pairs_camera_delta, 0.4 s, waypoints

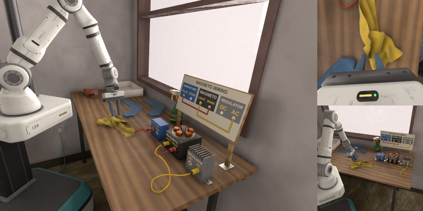R -239 45 1010, 13 99 9, -83 15 -54, 26. Base. Camera 449, 5 -94 -35

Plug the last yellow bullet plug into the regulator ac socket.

position x=-17 y=-72 z=+2 rotation rx=+0.3 ry=-1.4 rz=-0.4 grip=+3
